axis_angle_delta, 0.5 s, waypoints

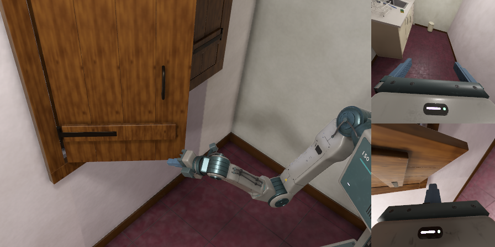R 681 -380 930, 61 -64 -47, -48 18 -86, 0. L 415 611 1388, 84 32 -43, 44 -87 21, 110. Camera 953 559 2143, -22 -66 -72, -96 26 5

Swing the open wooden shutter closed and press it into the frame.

right position: -1.4 -6.8 0.1; rotation: -0.22 -0.04 -0.98 5.1
left position: 0.0 -0.1 0.0; rotation: 0.81 -0.58 -0.01 0.1
